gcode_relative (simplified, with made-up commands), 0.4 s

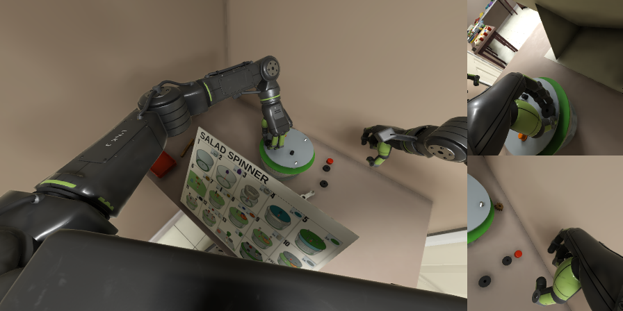R 455 -349 165, 0 0 -100, 100 0 0, 30, tips 16 16 107, 16 77 108, 6 44 75, -10 40 66, -21 40 59. L 472 -57 142, 0 0 -100, 82 57 0, 21, tips 17 -28 125, 24 -63 125, 7 -64 125, -10 -43 56, -22 -42 51. Base. Head 9 56. Camera 94 8 604, 55 8 -83, 15 -99 0

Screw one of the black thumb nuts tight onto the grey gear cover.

T1 G91 G1 X0.0 Y0.0 Z0.0 A0.0 B0.0 C0.0 S29.3
T2 G91 G1 X0.0 Y0.0 Z0.0 A0.0 B0.0 C0.0 S31.3
T2 M100 (thumb) -0.9 5.5 0.2
T2 M100 (index) -1.1 -5.7 0.1
T2 M100 (middle) 0.0 -5.1 0.0
T2 M100 (ring) 0.1 3.1 6.0
T2 M100 (little) 0.3 1.3 3.6
